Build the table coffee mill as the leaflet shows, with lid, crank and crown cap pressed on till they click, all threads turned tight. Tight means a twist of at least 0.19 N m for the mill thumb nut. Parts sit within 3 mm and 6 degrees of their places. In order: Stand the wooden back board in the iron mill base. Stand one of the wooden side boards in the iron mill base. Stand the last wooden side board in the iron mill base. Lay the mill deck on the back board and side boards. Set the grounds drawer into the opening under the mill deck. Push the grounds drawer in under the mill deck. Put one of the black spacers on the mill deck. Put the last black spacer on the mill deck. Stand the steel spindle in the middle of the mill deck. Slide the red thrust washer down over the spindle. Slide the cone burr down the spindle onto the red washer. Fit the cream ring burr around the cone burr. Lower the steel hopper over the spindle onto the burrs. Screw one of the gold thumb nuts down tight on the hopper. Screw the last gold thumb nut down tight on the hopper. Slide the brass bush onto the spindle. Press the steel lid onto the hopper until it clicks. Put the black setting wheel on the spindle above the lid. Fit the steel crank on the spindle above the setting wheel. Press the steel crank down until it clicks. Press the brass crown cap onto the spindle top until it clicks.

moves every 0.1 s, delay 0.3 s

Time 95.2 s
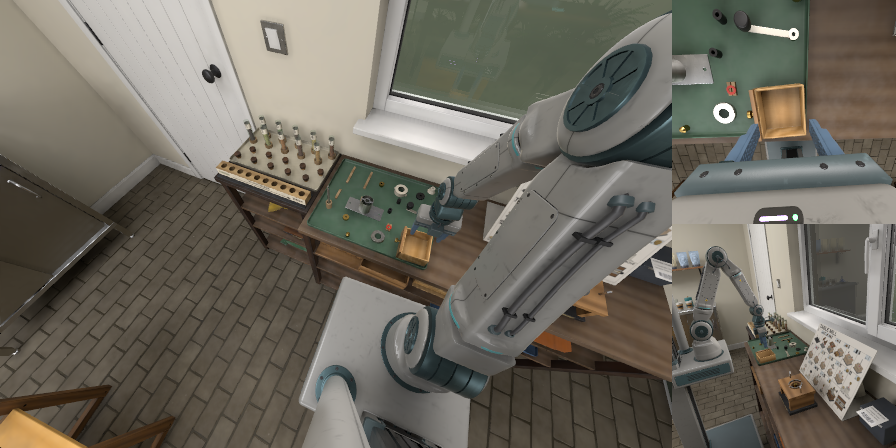C560 R567661334502600505594499466070e559525290

R502518517498500501500
R504512512
R503506506
hold
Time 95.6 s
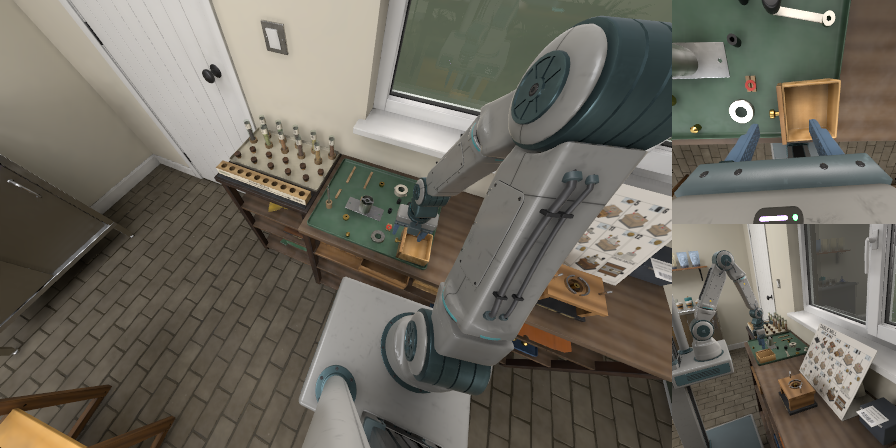C560 R558669339501600501594499467070e555529300

hold
hold
hold
hold
hold
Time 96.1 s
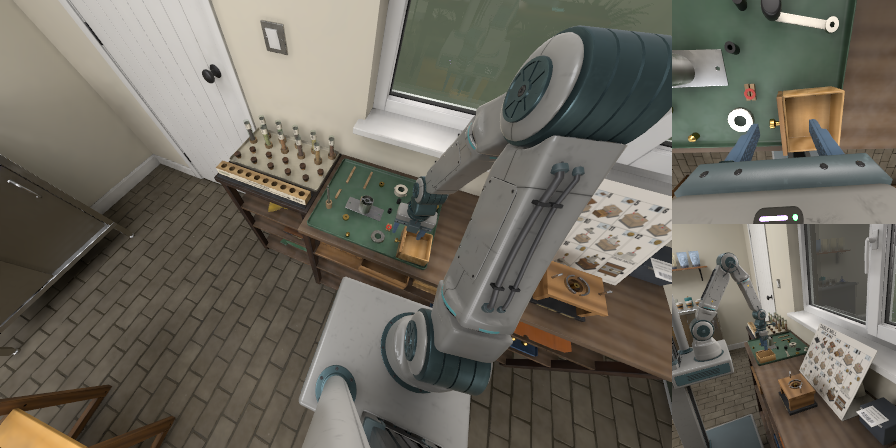C560 R559672341500600500594500467070e557532305

R497501494500500500461
R495504487
R494507482
R494510484
R496515489
R498519494
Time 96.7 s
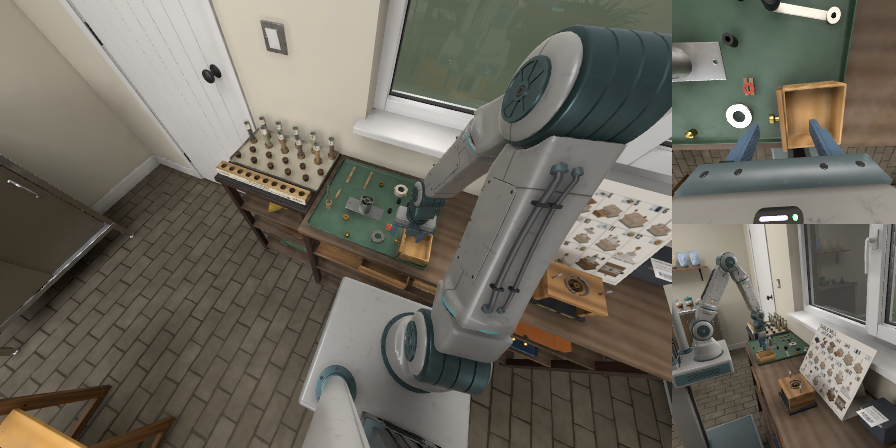C560 R558673338500600500594500467070e556532305

R500518498
R500513499
R500507500
hold
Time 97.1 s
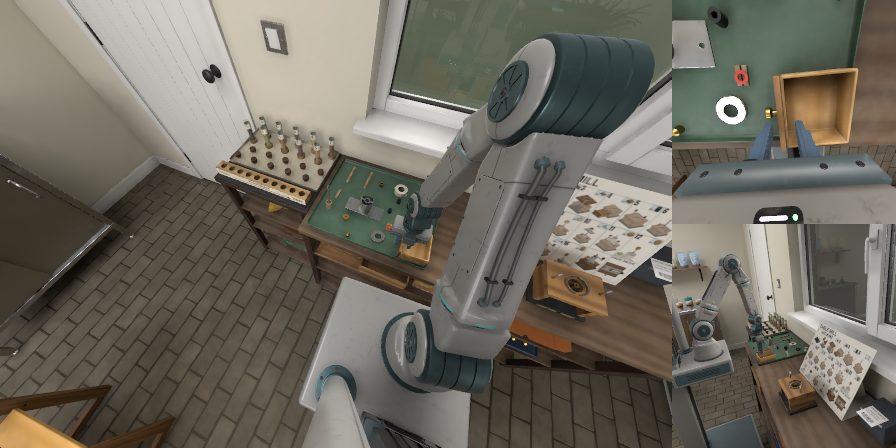C560 R556679334500600500594500467031e555535309

hold
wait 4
R500500500500500500468
hold
hold
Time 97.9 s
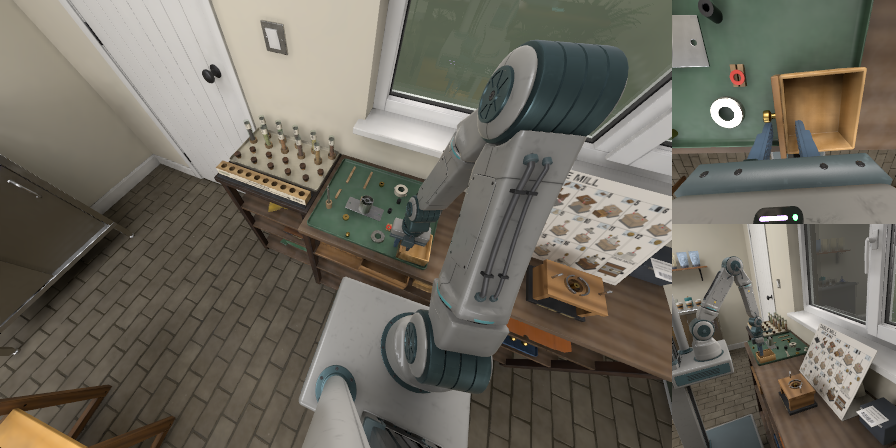C560 R556682334500600500594500467031e555537312

hold
R500495500
R500488500
R499478497500499500500
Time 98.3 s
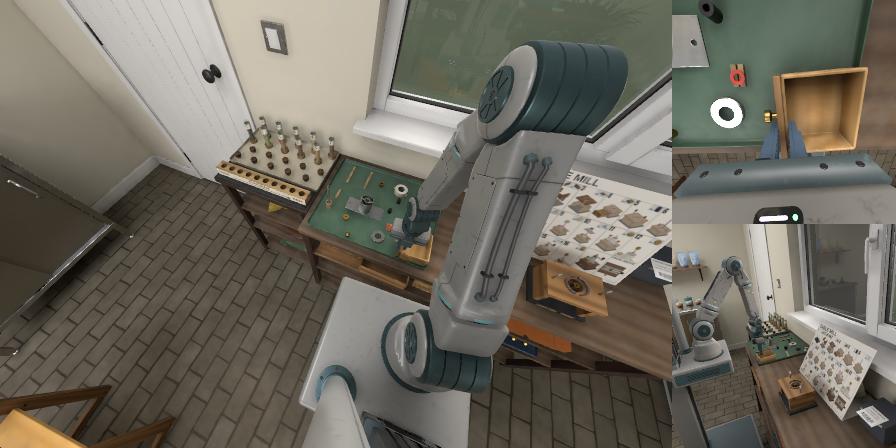C560 R556682334500600500594500467011e555537312

R497471493500498500500
R494462487500496500500
R492453480500493500500
R503450478500489500500
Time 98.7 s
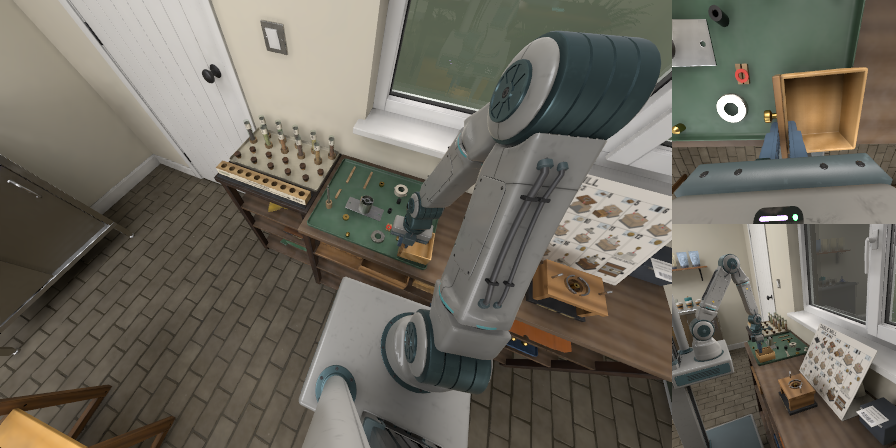C560 R556676333500600500595500468011e555534308

R523454481500485500500
R544467489499483501500
R559482499499484501500
R565494501500485500500
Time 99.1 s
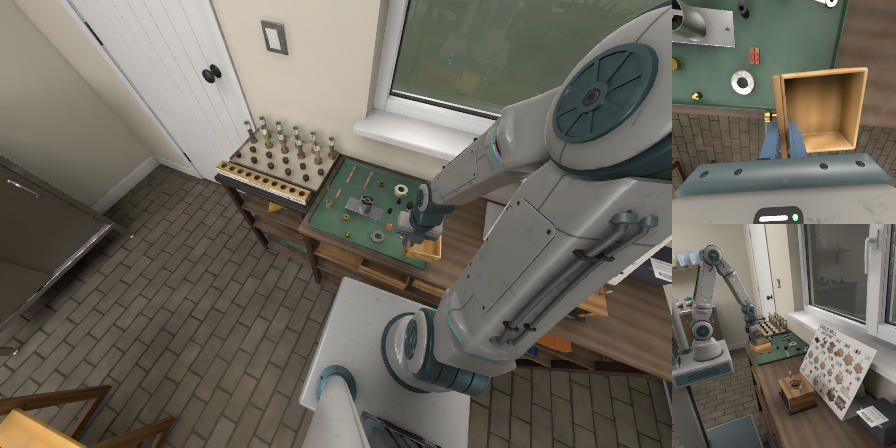C560 R556657326500600501598500479011e553522286

R568499498500485499500
R566500489500484499500
R564500479500483499500
R560500469501482499500
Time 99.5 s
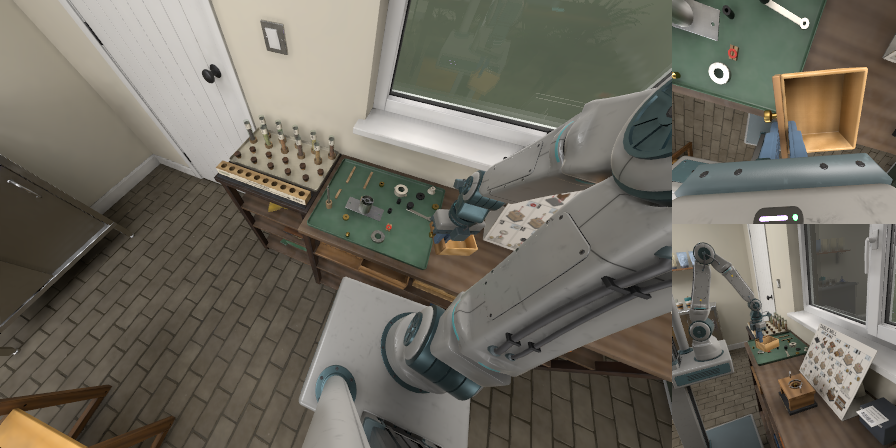C560 R579650324499600500600501501011e558520276

R555500461501481499500
R550500456500481499500e520502481
R547500452500481499500e519502480
R544500448500481499500
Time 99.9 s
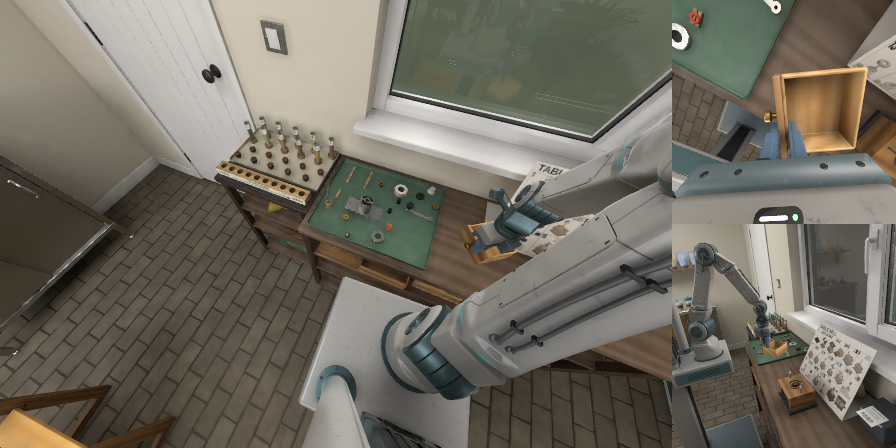C560 R604650315500600500597500525011e568522275

R541499446500482499500
R540499446500483499500
R540500446500484500500
R540500446500484500500
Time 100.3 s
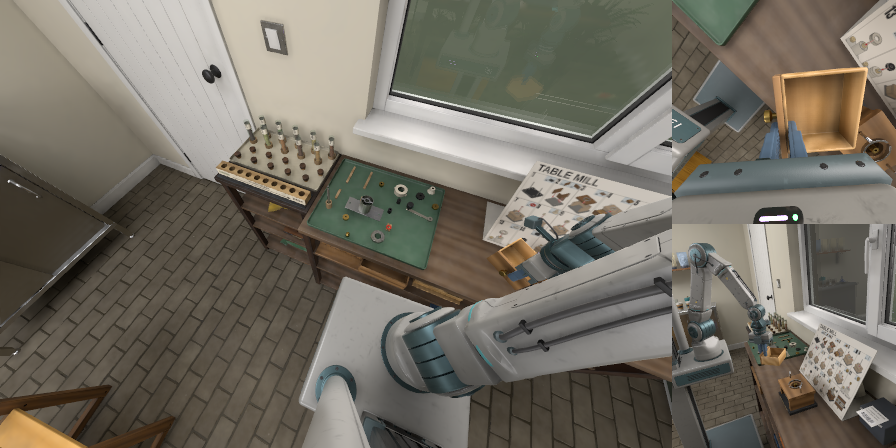C560 R623651295500600500587500550011e576522267

R540500446500484499500
R540500445500485499500
R540501445500485499500
R541508451500484499500
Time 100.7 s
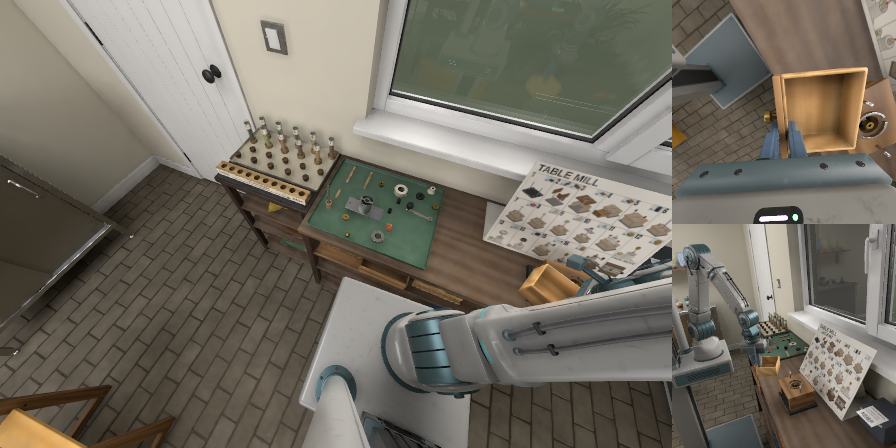C560 R638651276500600500575500566011e583524259

R540522462500483499500
R534535479500485500500
R524542498500487500500
R514540512500491499500
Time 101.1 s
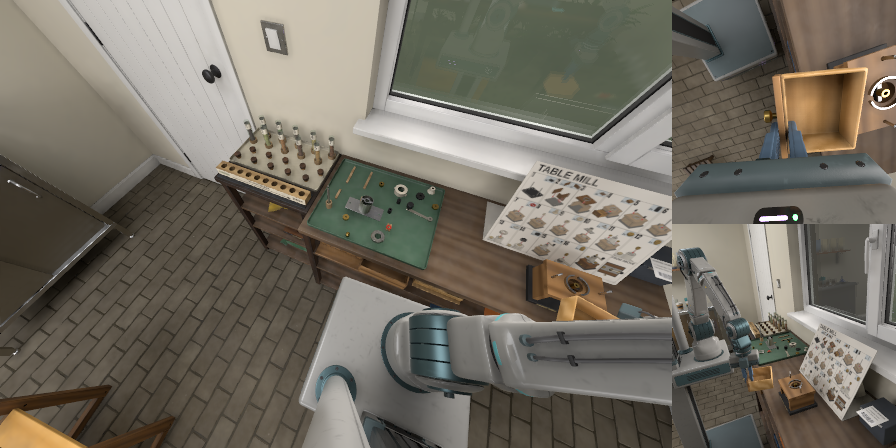C560 R656653252501600501557499582011e593529249

R508534516500493499500
R505526514500496499500
R503519509500497500500
R502511506
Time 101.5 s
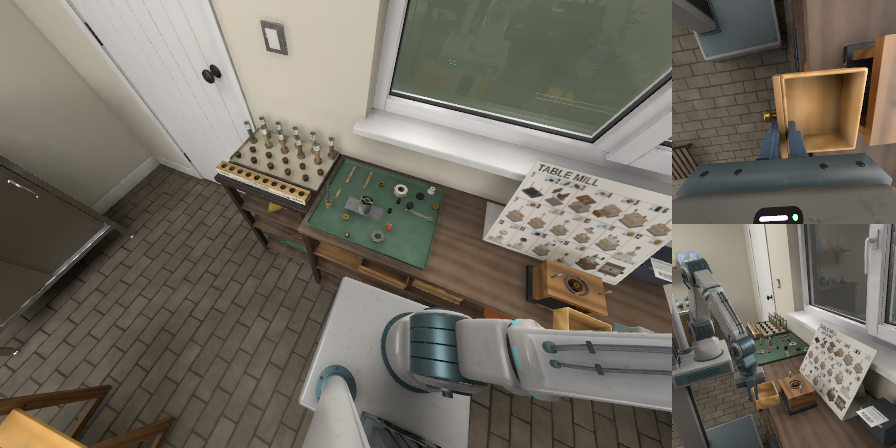C560 R664667250500600501544499590011e608540245

hold
hold
hold
hold
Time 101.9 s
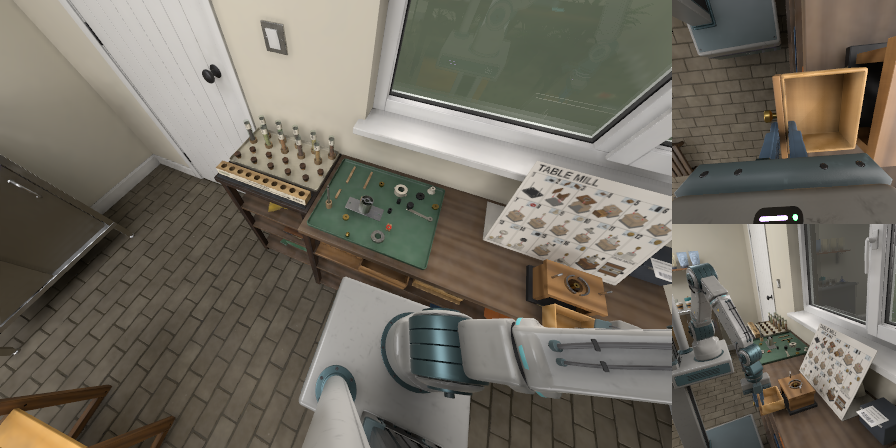C560 R666676254501600500540499592011e614545247

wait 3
R501503505500499500500
R502505509
R504505513
R505502513
R506500514
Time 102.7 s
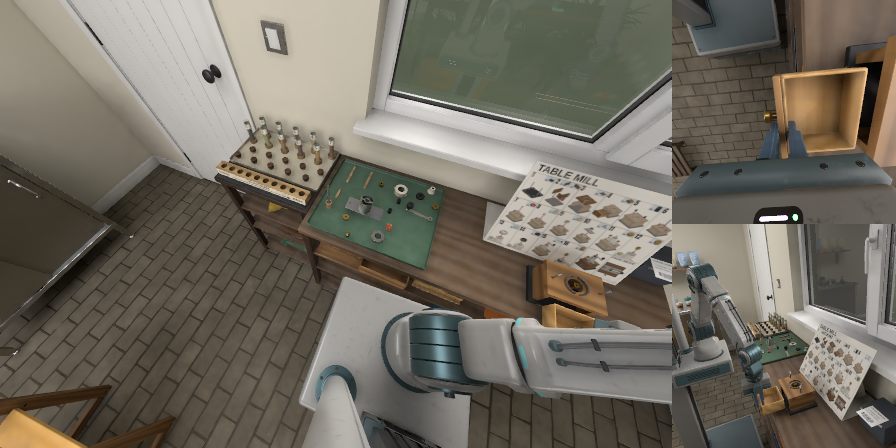C560 R666676255501600500540499592011e615546247

R507500516
R509500520
R509501523
R509500523
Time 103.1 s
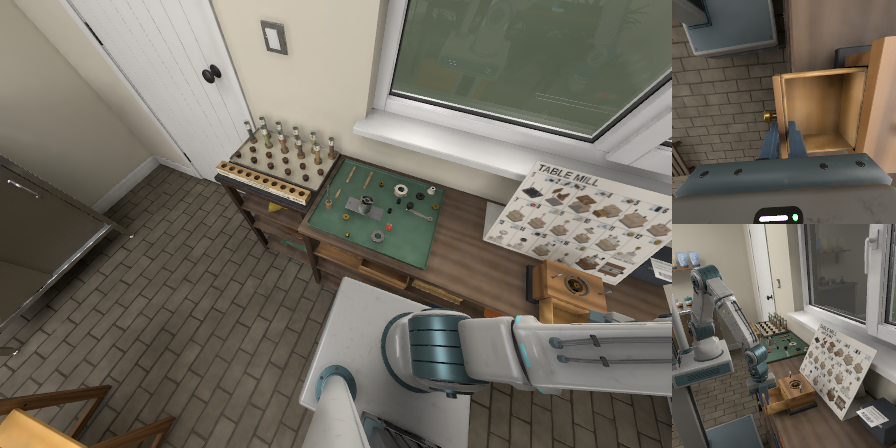C560 R668678260501600500539499592011e616547250

R508500521
R507501515
R504502511
R503502505
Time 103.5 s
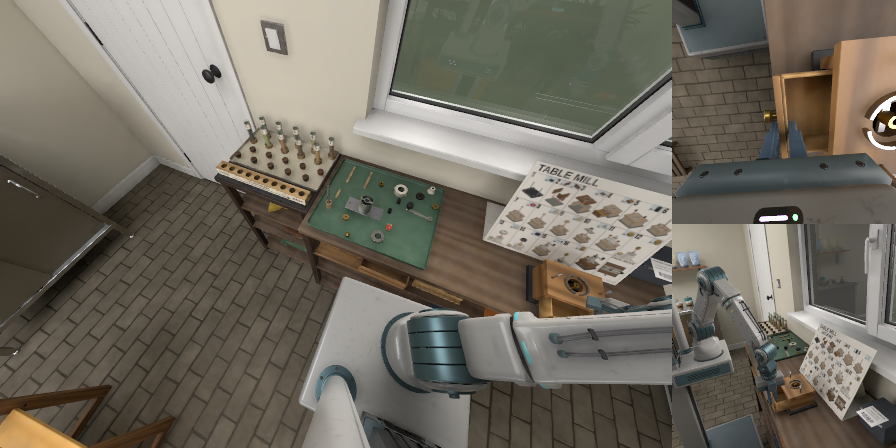C560 R672678269500600500539500592011e618550255

hold
R500500500
hold
hold
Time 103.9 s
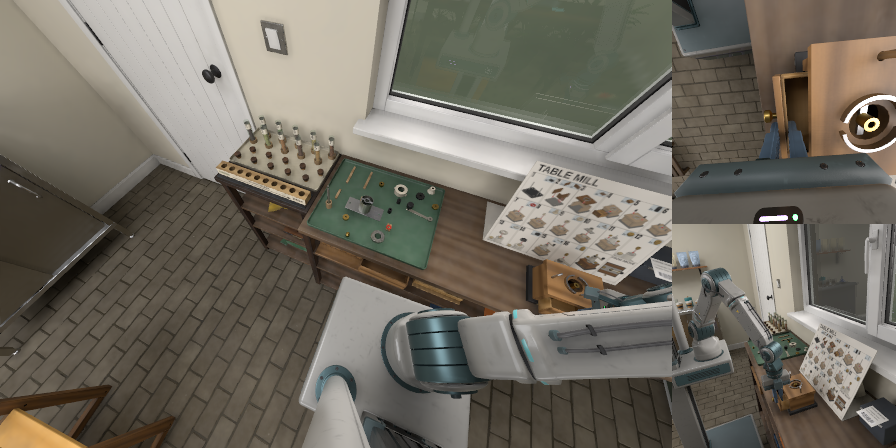C560 R674679274501600501539499592011e620551258

R500501500499499500510
R500501500499499500509
hold
hold
R499495500
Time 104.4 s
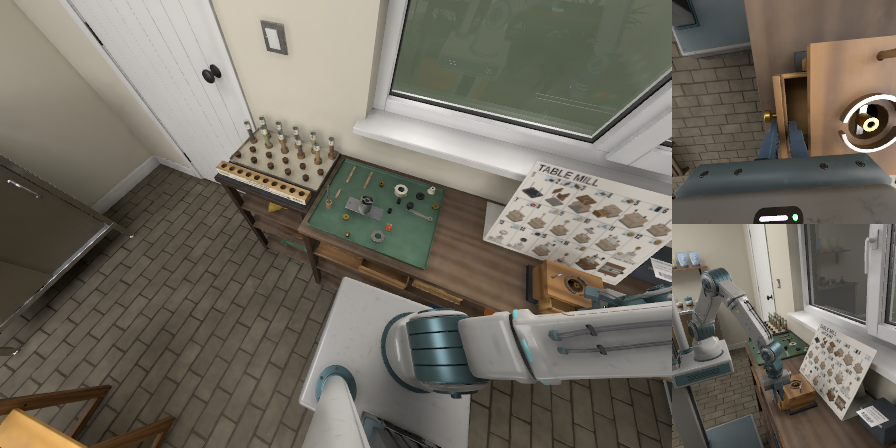C560 R674679274501600500539499592022e620551258

R499488500
R500482500
R500482500
R499485499
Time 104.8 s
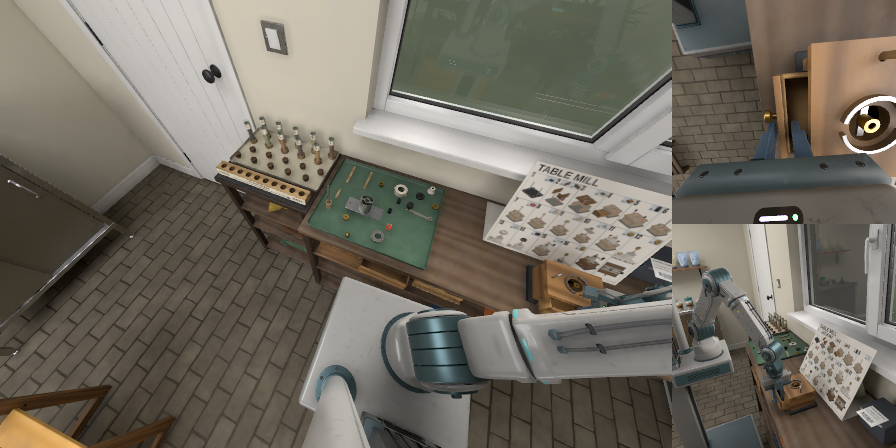C560 R674679274501600500538500592020e619551258

R498490498
R495494495
R491497491
R486498486
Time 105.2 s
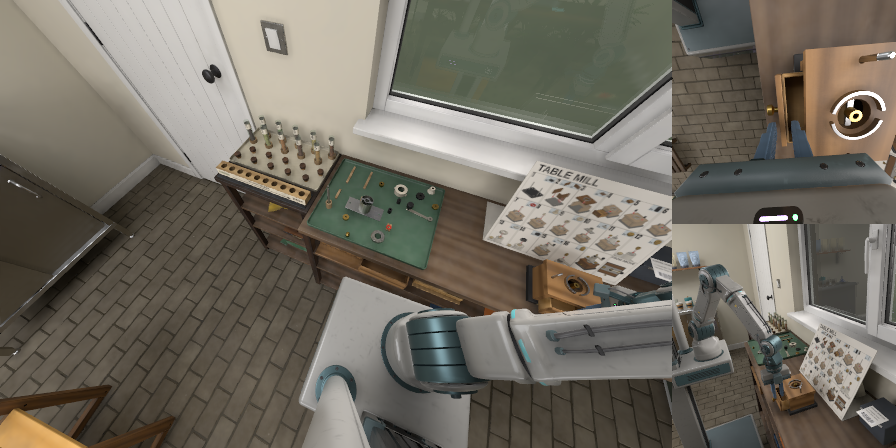C560 R674672273501600500538500592020e616547257

R482499482
R483501482
R485504484
R490510489
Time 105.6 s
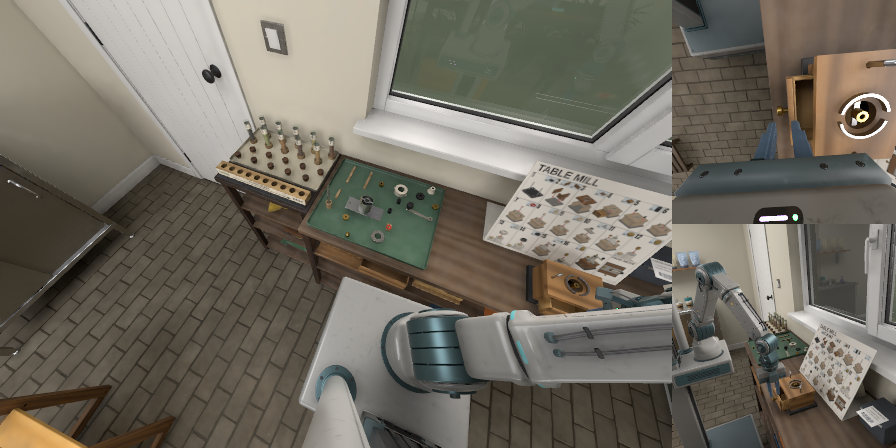C560 R670670270501600500538500592020e614544255

R495516495
R498520499
R500518501
R501513501
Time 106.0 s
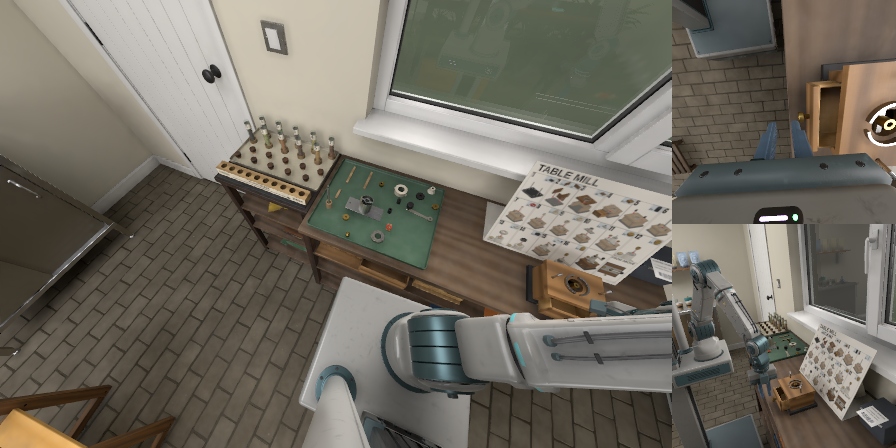C560 R665671264501600500538500592020e612542252

R501508502500501500500
R503504506
R504502510
R506501514
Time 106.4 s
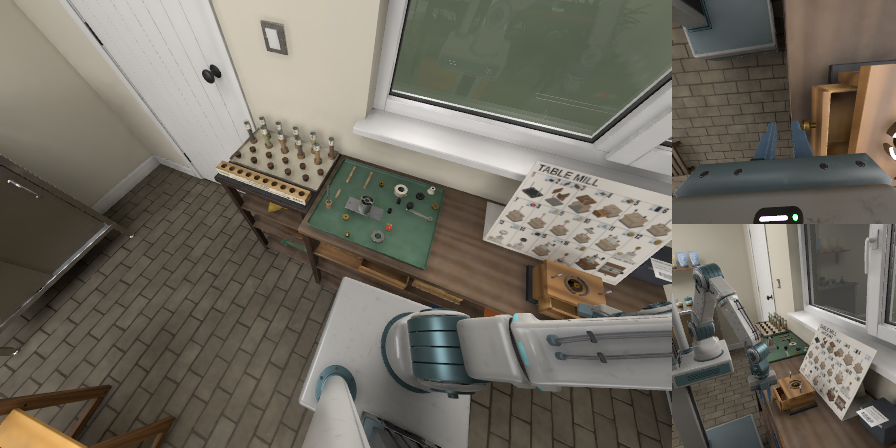C560 R664679264501600500538500592020e615546253

R507500516
R507500516
R505500514
R504500510
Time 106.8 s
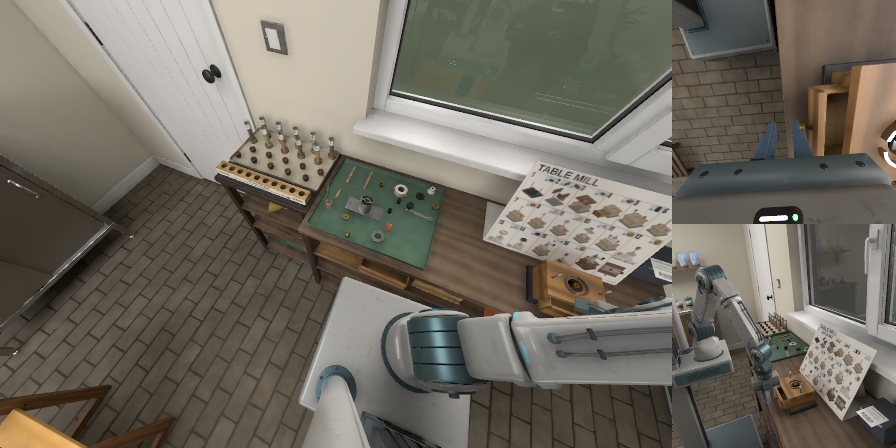C560 R666680267501600500539500592020e617548255

R502500505
hold
hold
R497496497
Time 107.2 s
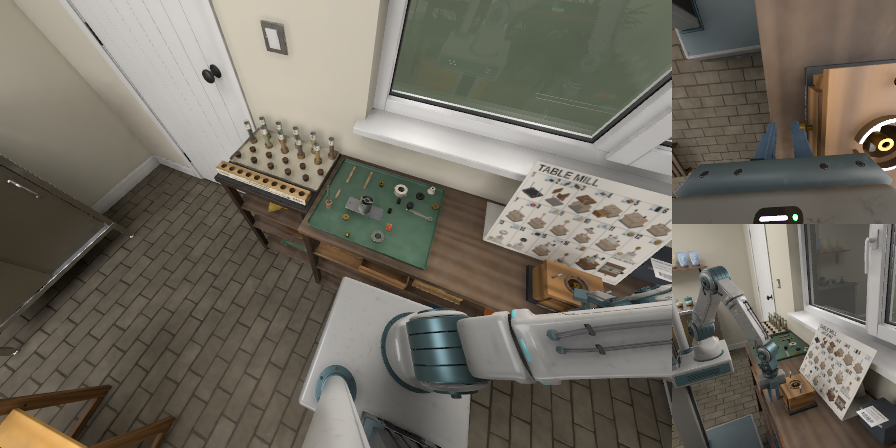C560 R668680273501600500539500592020e618549258

R492493494
R484492496
R476494502
R464494510
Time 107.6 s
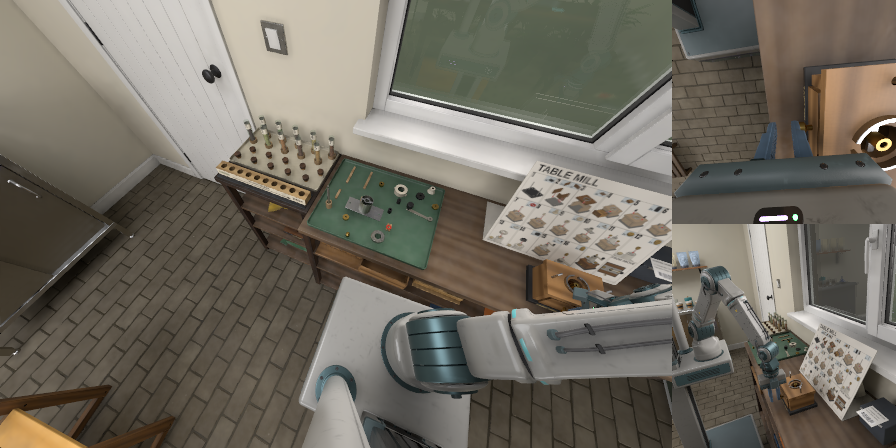C560 R668680273501600500539500592020e618549258

R453493516
R444493524
R441494532
R443495540e472484534
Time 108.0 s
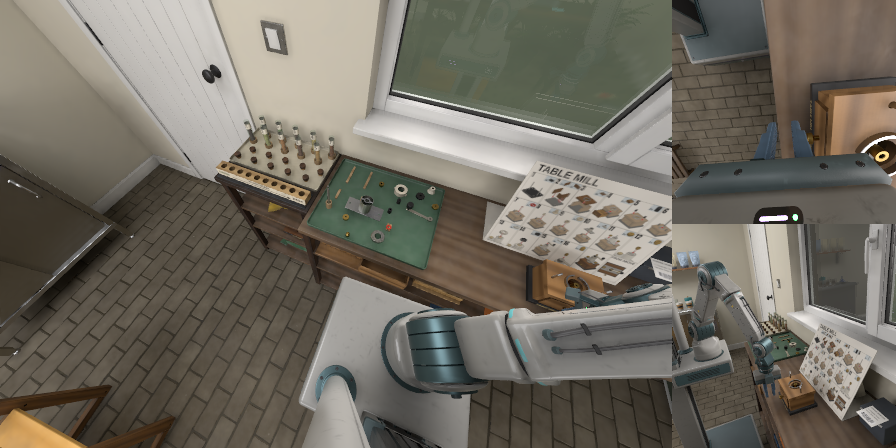C560 R659677273501600500539500592020e612544258

R448497547
R453499552
R455500554
R455500554
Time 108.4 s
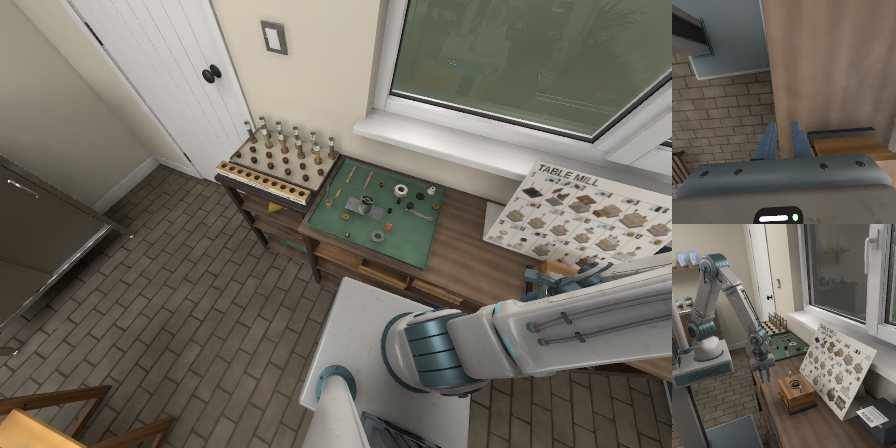C560 R636674286501600500539499592020e601536268

R453499553
R451500550
R448500547
R445500543
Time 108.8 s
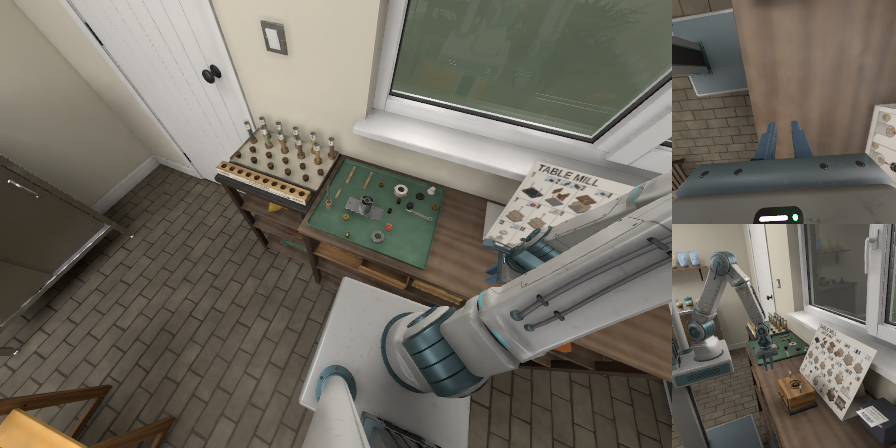C560 R617674307501600500539500592020e591534284

R442500540
R441500537
R440500537e458503524
R442501540
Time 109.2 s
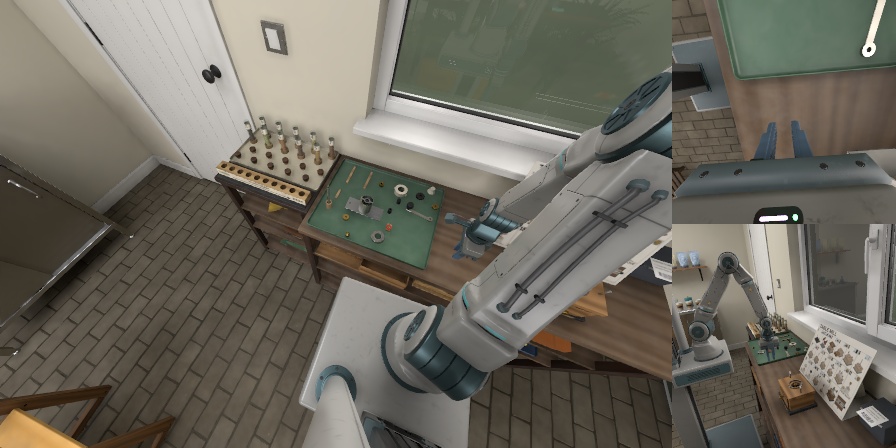C560 R596674326501600500539500592020e578533297

R445502545
R452504550
R458505553
R464506552
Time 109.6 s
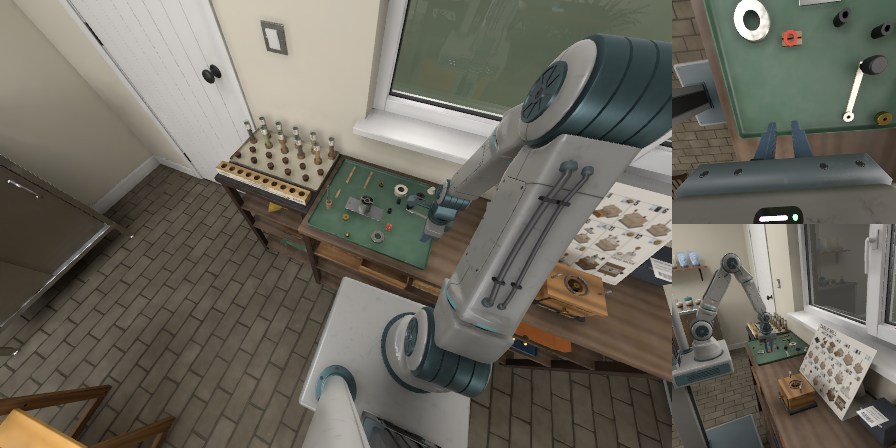C560 R572674342501600500539500592020e562534307

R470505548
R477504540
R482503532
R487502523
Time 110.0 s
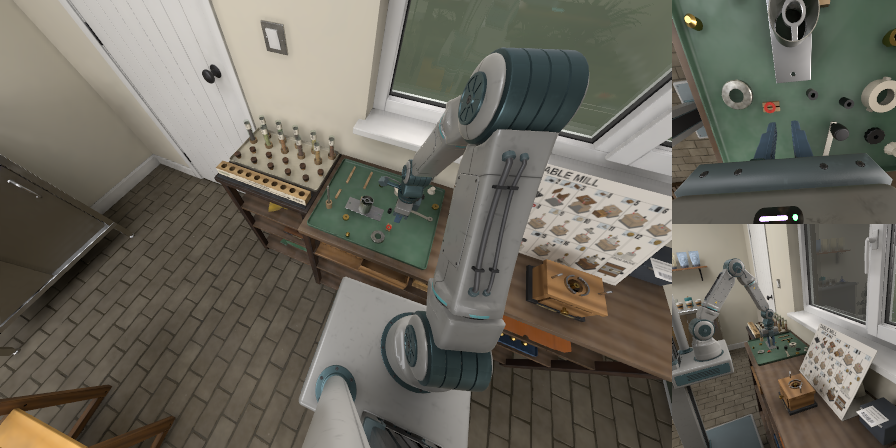C560 R554676362500600500539500592020e550541317

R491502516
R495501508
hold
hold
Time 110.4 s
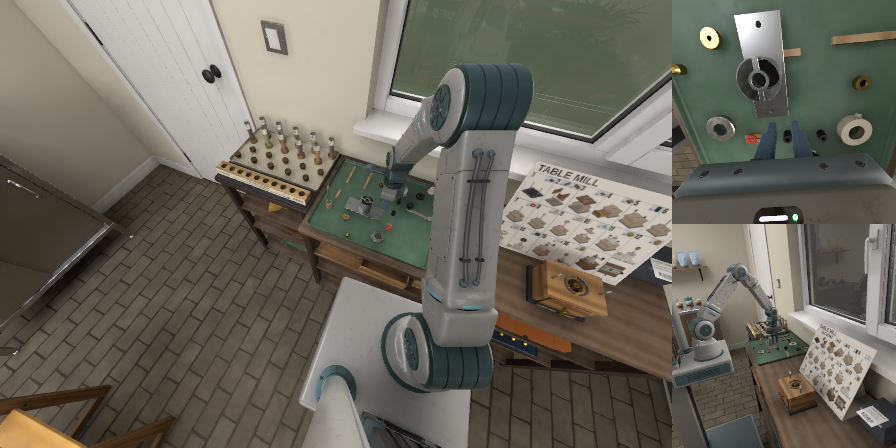C560 R545677376500600500539500592020e545547323

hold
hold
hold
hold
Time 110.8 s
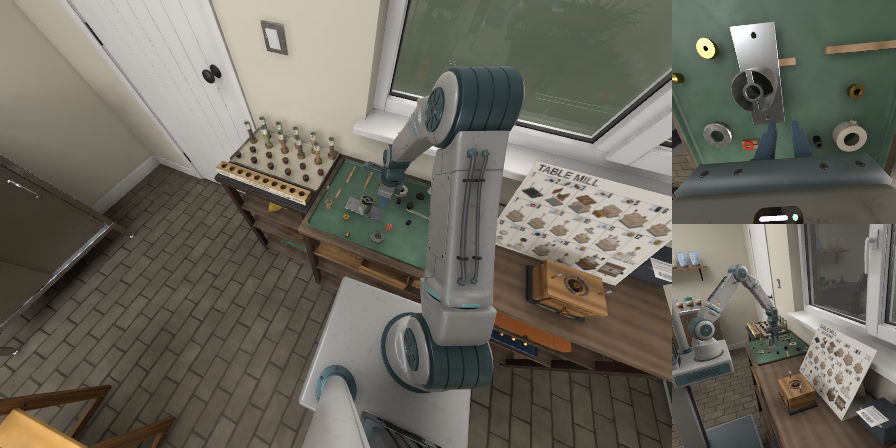C560 R544678378500600500539500592020e545548324

R508500494500500500516
R516499488
R526499480
R532499475
R532500474
R528500478
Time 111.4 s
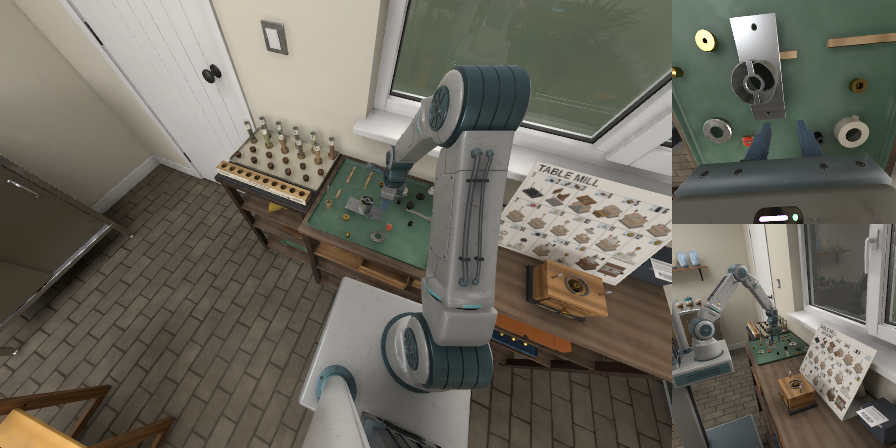C560 R547678376500600500539500592036e547547323

R520499484499501500500
R514499489
R507500494
hold
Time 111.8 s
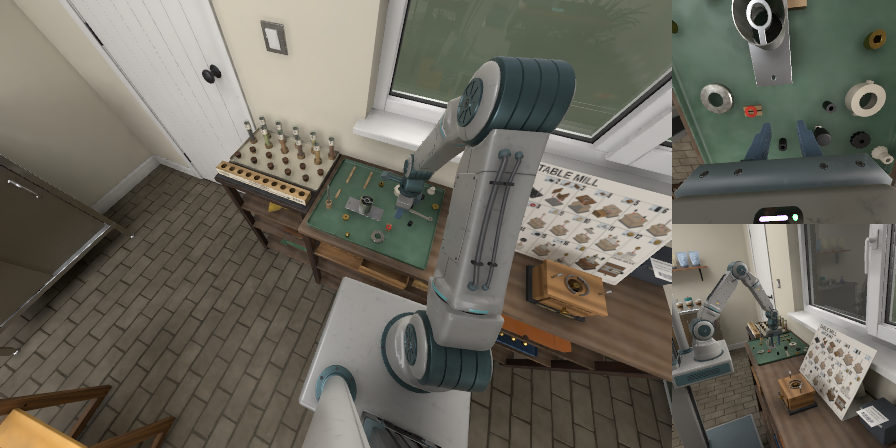C560 R559678366500600501539500592036e554544320

hold
hold
hold
R506501497e501500500
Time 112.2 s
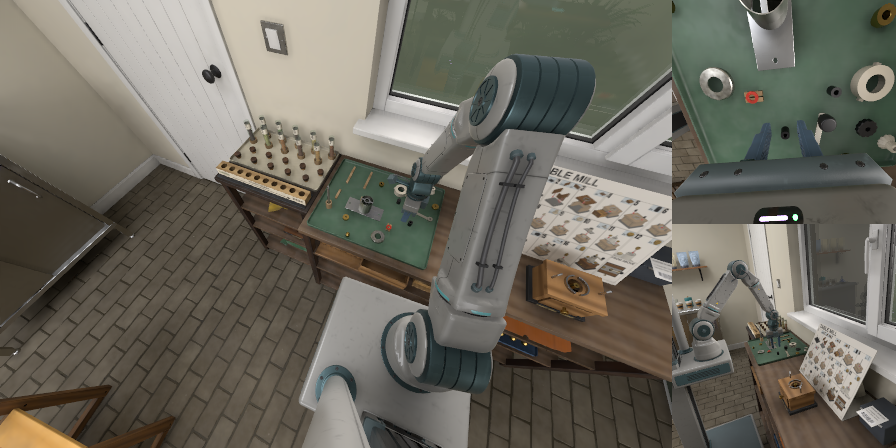C560 R563677363500600500540500592036e557543318

R512504495e505501500
R516508493e510503501
R516511494e511506503
R511515495e509509507
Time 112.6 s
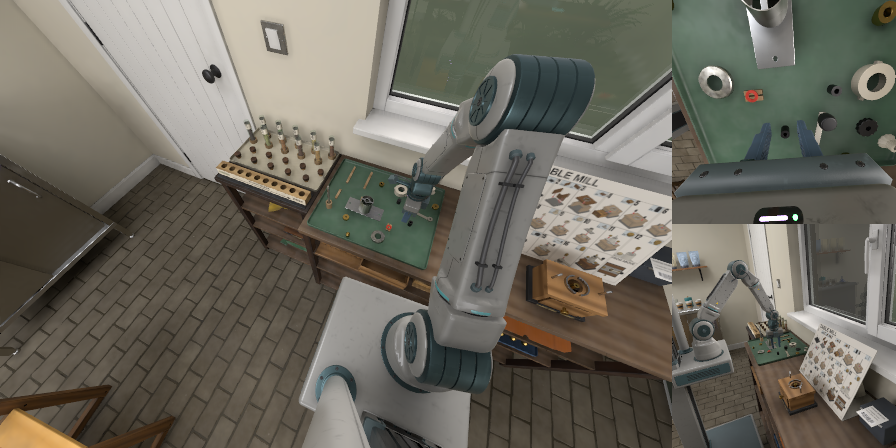C560 R564678363500600500540500592036e557543318

R505518497501499500500e506511510
R501517499
R501513500500500500500
R500507500
